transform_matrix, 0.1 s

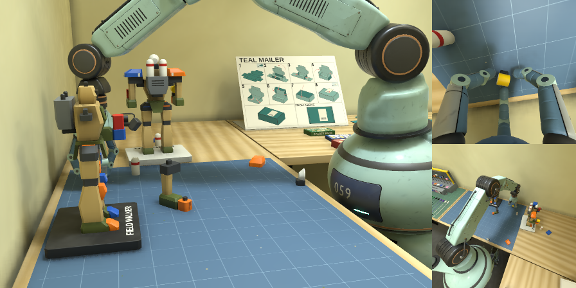R 534 -287 809, 0 0 -100, 84 55 1, 37, tips 0 -26 147, 23 14 147, -23 13 147. Base. Camera 719 646 1099, -45 -86 -23, -89 46 0
matrix: -0.547 0.837 0.005 0.534 0.837 0.547 0.003 -0.287 0.000 0.005 -1.000 0.809; gripper: 0.037; thumb: 0.000 -0.026 0.147; index: 0.023 0.014 0.147; middle: -0.023 0.013 0.147
base: 0.000 0.000 0.000

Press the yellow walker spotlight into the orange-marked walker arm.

matrix: -0.547 0.837 0.005 0.534 0.837 0.547 0.002 -0.287 -0.001 0.006 -1.000 0.809; gripper: 0.036; thumb: 0.000 -0.024 0.147; index: 0.021 0.012 0.147; middle: -0.021 0.012 0.147
